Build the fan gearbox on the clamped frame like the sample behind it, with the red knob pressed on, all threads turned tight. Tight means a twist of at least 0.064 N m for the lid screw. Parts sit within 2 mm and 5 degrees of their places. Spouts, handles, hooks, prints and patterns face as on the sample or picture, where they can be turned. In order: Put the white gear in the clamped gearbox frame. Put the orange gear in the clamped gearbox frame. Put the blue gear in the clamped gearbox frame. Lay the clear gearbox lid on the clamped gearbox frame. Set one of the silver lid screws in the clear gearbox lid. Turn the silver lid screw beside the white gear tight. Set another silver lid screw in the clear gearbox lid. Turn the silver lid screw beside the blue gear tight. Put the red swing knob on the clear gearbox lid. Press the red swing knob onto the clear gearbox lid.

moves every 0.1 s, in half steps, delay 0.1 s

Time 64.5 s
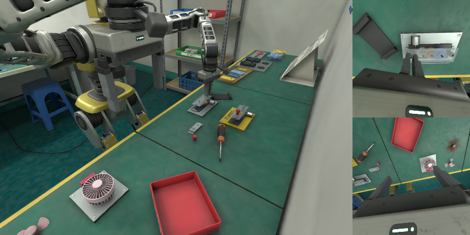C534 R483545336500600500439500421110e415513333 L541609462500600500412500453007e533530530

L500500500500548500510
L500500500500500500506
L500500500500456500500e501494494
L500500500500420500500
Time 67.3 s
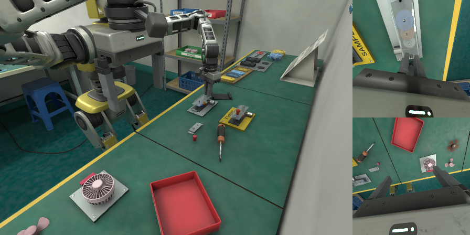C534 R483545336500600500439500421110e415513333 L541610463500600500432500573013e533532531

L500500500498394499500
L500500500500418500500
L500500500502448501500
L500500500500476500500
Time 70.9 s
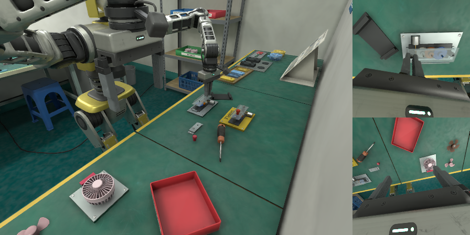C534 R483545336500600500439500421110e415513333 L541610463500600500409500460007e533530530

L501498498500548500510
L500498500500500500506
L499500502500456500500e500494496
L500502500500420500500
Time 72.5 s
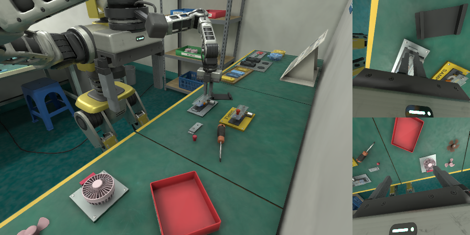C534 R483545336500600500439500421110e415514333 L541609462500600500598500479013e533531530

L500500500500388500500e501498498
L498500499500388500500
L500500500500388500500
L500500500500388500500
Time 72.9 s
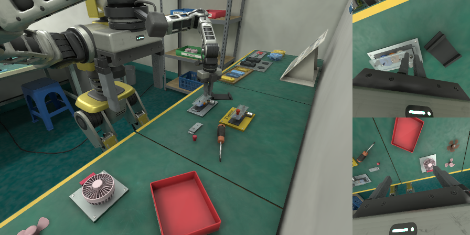C534 R483545336500600500439500421110e415513333 L541610462500600500574500567013e533532530

L500500500500388500500e500498500
L500500500500388500500
L500500500500388500500
L500500500500388500500e500498500
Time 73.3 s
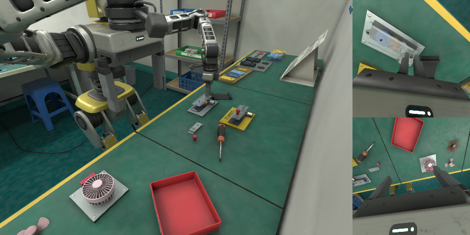C534 R483545336500600500439500421110e415513333 L541610463500600500509500600013e533532531

L500500500500388500500
L500500500500388500500
L500500500500388500500
L500500500500388500500e500498500
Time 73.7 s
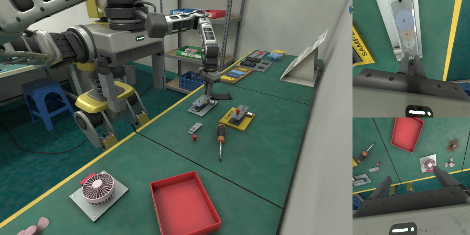C534 R483545336500600500439500421110e415513333 L541610462500600500432500573013e533532531

L500500500500394500500
L500500500500418500500
L500500500500448500500
L500500500500474500500
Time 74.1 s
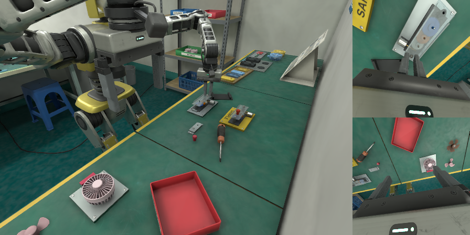C534 R483545336500600500439500421110e415513333 L541610462500600500402500518013e533532531

hold
hold
L500500500500528500487
L500500500500556500500
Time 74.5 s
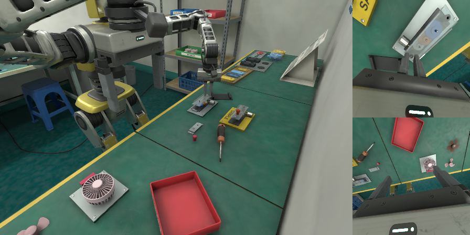C534 R483545336500600500439500421110e415513333 L541610462500600500403500524008e533533531

L500500500500582500500e500494500
L500500500500602500500
L500500500500610500500
L500500500500612500500
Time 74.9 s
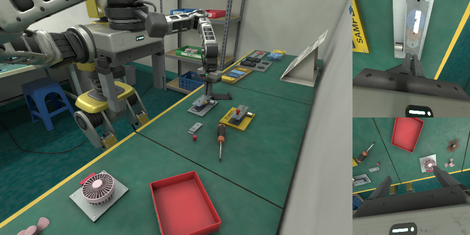C534 R483545336500600500439500421110e415513333 L541610462500600500451500587007e533532531

L500500500500612500500e500494500
L500500500500612500500
L500500500501612498500
L500500500500612500500
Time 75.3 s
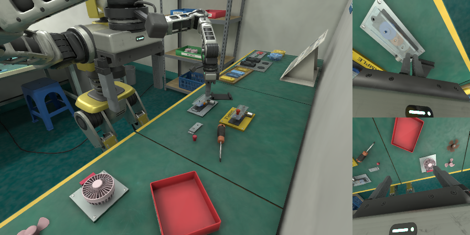C534 R483545336500600500439500421110e415513333 L541610463500600500523500597007e533532531

L500500500500612500500e500494500
L500500500500612500500
L500500500500612500500
L500500500500612500500
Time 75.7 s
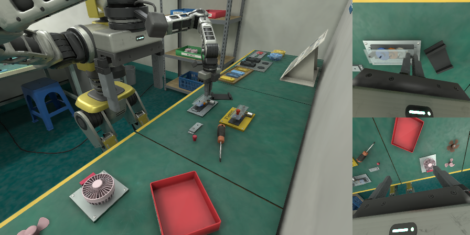C534 R483545336500600500439500421110e415513333 L541610463500600500588500548007e533531530

L500500500500612500500e500494500
L500500500500612500500
L500500500500612500500
L500500500500612500500
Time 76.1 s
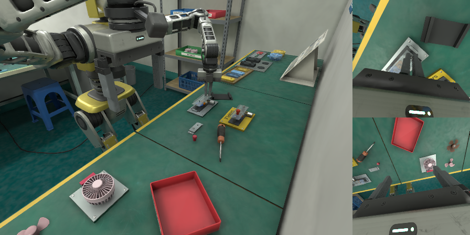C534 R483545336500600500439500421110e415513333 L541610463500600500590500456007e533531530

L500500500500612500500e500496500
L500500500500612500500
L500500500500612500500
L500500500500612500500e500496500
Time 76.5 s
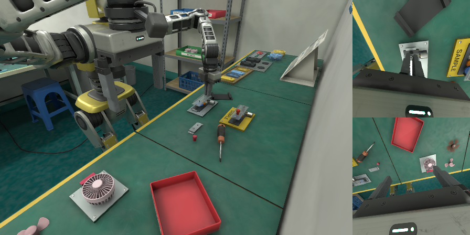C534 R483545336500600500439500421110e415513333 L541610463500600500537500407007e533531530

L500500500500612500500
L500500500500612500500
L500500500500612500500e500496500
L500500500500612500500
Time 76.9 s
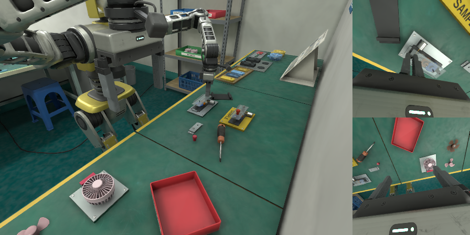C534 R483545336500600500439500421110e415513333 L541610462500600500456500410008e533530530

L500500500501612498500
L500500500501608498500
L500500500500584500500
L500500500500548500510e500494500
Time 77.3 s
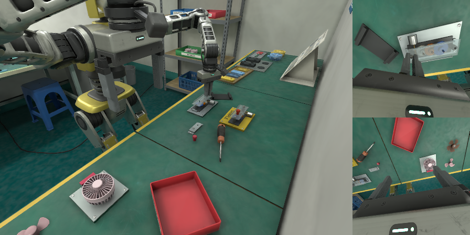C534 R483545336500600500439500421110e415513333 L541610463500600500406500465008e533531530

L500500500500498500505
L500500500500454500500
L499500502500418500500
L500500500500394500500e500498500
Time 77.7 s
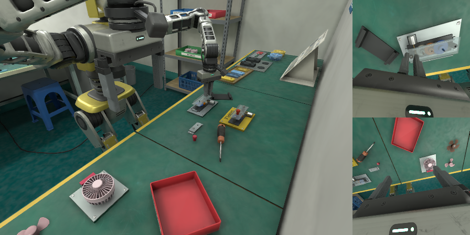C534 R483545336500600500439500421110e415513333 L541610463500600500426500433013e533531530

L500500500500386500500
L501498498500384500500
L500500500499382502500
L500500500499382502500e499498502
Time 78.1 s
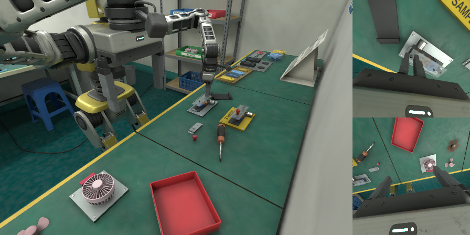C534 R483545336500600500439500421110e415513333 L541610463500600500504500400013e533531530

L500500500500384500500
L500500500501384498500
L500500500500382500500e500500500
L500500500500388500500
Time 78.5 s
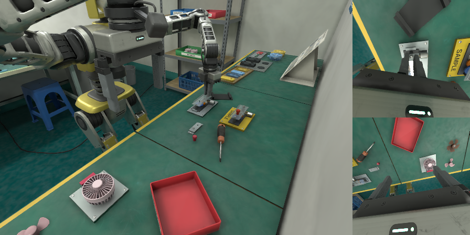C534 R483545336500600500439500421110e415513333 L541610463500600500580500439013e533531530

L500500500500416500500
L500500500500446500500
L500500500498474499500
L500500500500492500500
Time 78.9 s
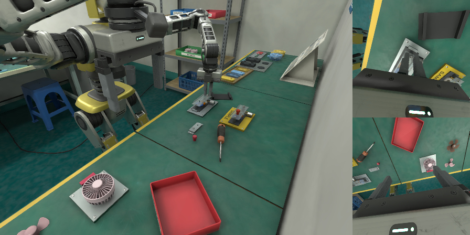C534 R483545336500600500439500421110e415513333 L541610463500600500595500470013e533531531

hold
hold
L500502500500500500487
L500502500498504499500
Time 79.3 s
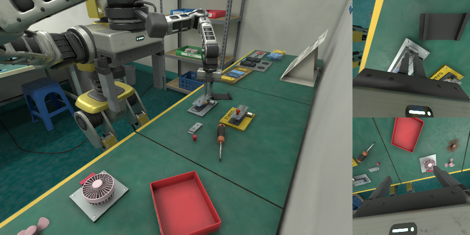C534 R483545336500600500439500421110e415513333 L541610463500600500596500471007e534531530

L500502500500518500500
L500502500500536500500
L500502500500556500500e500494500
L500502500500572500500
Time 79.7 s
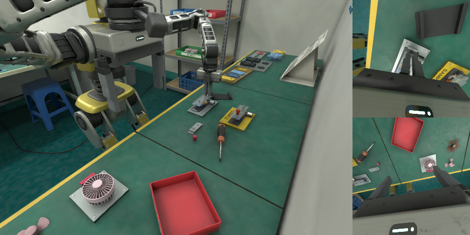C534 R483545336500600500439500421110e415514333 L541610463500600500585500448008e533531530

L500502500500578500500
L500502500500574500500
L502502501500558500500
L502502501500538500500
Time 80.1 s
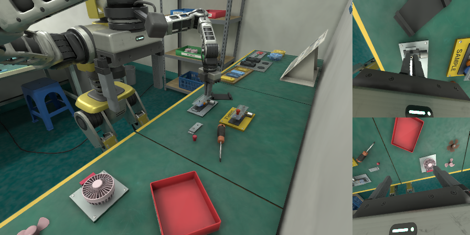C534 R483545336500600500439500421110e415514333 L541610462500600500548500412008e533531530

L502502501500518500500
hold
hold
L502502501501518498500
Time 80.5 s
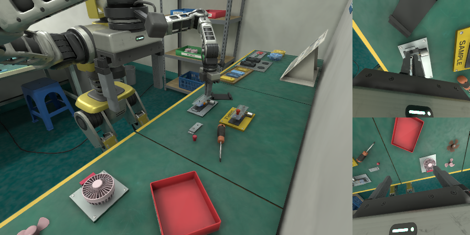C534 R483545336500600500439500421110e415514333 L541610462500600500539500408007e533531530

L502502501501538498500e501492498
L500502500500558500500
L500502500500572500500
L502502501500578500500
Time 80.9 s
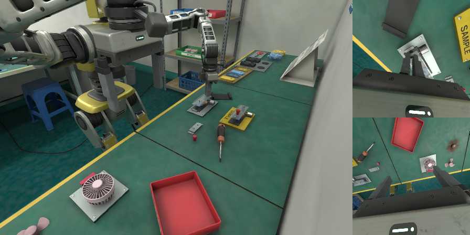C534 R483545336500600500439500421110e415513333 L541610463500600500494500400008e534531530

L502502501500576500500
L500502500500560500500
L500502500500538500500e501494494
L500502500500518500500
